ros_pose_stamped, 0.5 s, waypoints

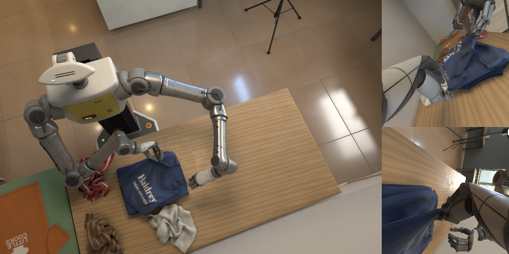R 394 210 968, 68 29 -67, -55 81 -21, 0, tips 17 41 135, 24 55 136, 7 53 136, -11 51 132. L 575 366 952, 2 -26 -97, -8 96 -26, 30, tips 15 -28 134, 25 -74 135, 6 -74 135, -11 -75 132. Base. Camera 773 262 2459, -31 11 -94, 33 94 0
right_pose: {position: {x: 0.3942, y: 0.2095, z: 0.9680}, orientation: {x: -0.311, y: 0.860, z: 0.022, w: 0.405}}
right_gripper: {position: 0.0000}
right_thumb: {thumb_x: 0.0169, thumb_y: 0.0412, thumb_z: 0.1354}
right_index: {index_x: 0.0237, index_y: 0.0547, index_z: 0.1358}
right_middle: {middle_x: 0.0066, middle_y: 0.0532, middle_z: 0.1363}
right_ring: {ring_x: -0.0112, ring_y: 0.0513, ring_z: 0.1317}
left_pose: {position: {x: 0.5750, y: 0.3657, z: 0.9517}, orientation: {x: -0.043, y: 0.991, z: -0.130, w: 0.005}}
left_gripper: {position: 0.0301}
left_thumb: {thumb_x: 0.0148, thumb_y: -0.0275, thumb_z: 0.1339}
left_index: {index_x: 0.0249, index_y: -0.0740, index_z: 0.1352}
left_middle: {middle_x: 0.0063, middle_y: -0.0737, middle_z: 0.1354}
left_ring: {ring_x: -0.0114, ring_y: -0.0746, ring_z: 0.1315}
base: {forward: 0.0000, left: 0.0000, turn_left: 0.000}

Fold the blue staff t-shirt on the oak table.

right_pose: {position: {x: 0.3933, y: 0.2100, z: 0.9659}, orientation: {x: -0.311, y: 0.859, z: 0.021, w: 0.406}}
right_thumb: {thumb_x: 0.0196, thumb_y: 0.0676, thumb_z: 0.1246}
right_index: {index_x: 0.0211, index_y: 0.0389, index_z: 0.1296}
right_middle: {middle_x: 0.0058, middle_y: 0.0448, middle_z: 0.1319}
left_pose: {position: {x: 0.5753, y: 0.3655, z: 0.9516}, orientation: {x: -0.043, y: 0.991, z: -0.130, w: 0.005}}
left_gripper: {position: 0.0298}
left_thumb: {thumb_x: 0.0148, thumb_y: -0.0273, thumb_z: 0.1347}
left_index: {index_x: 0.0249, index_y: -0.0732, index_z: 0.1360}
base: {forward: 0.0002, left: -0.0001, turn_left: 0.000}
